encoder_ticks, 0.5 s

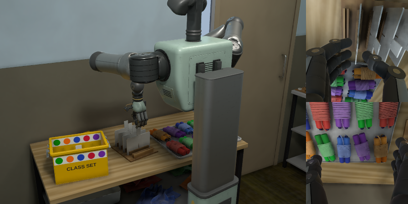R joints 120 52 -142 115 -58 5 56, 460 -332 276, 0 0 -100, 0 100 0, 126, tips 0 -75 145, 23 74 147, 0 74 147, -23 74 147. L joints 86 9 -110 87 -68 -3 -9, 496 6 193, 0 -1 -100, 100 5 0, 18, tips 0 19 145, 23 -18 146, 0 -17 147, -23 -18 146. Torso joints 928. Base. Camera -979 905 963, 78 -53 -35, -56 -83 -1
3408,2643,435,3354,1389,2104,2683,126,0,-75,145,23,74,147,0,74,147,-23,74,147,3027,2152,792,3040,1272,2012,1945,18,0,19,145,23,-18,146,0,-17,147,-23,-18,146,928,0,0,2048

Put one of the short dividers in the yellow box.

3408,2643,435,3355,1389,2104,2684,126,0,-75,145,23,74,147,0,74,147,-23,74,147,2988,2140,771,2999,1303,1992,1924,19,0,19,145,23,-18,146,0,-17,146,-23,-18,146,928,0,0,2048
